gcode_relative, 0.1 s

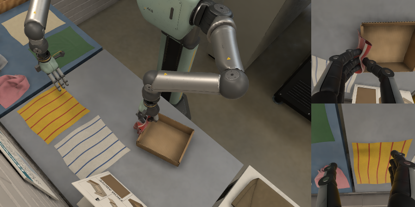R 576 -306 126, 1 1 -100, 4 100 1, 126, tips 0 -76 145, 23 74 146, 0 74 146, -23 74 147. L 446 206 134, 1 1 -100, -11 99 0, 0, tips 0 7 144, 23 -13 147, 0 -11 149, -23 -12 146. Base. Camera 903 499 1202, -44 -26 -86, -62 78 8

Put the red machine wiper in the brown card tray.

T2 G91 G1 X-0.7 Y6.8 Z-0.8 A0.0 B0.0 C1.0 S0.0
